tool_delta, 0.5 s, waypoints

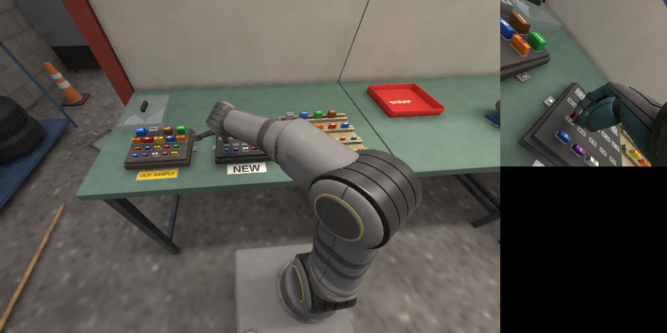R -82 441 469, -1 99 10, -8 -10 99, 1, tips 13 33 104, 20 47 105, 5 46 105. Base. Camera 505, 0 78 62, 100 0 0

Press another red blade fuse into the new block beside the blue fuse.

R500497512499499499499t501515494i498492497m500492496 B500500500
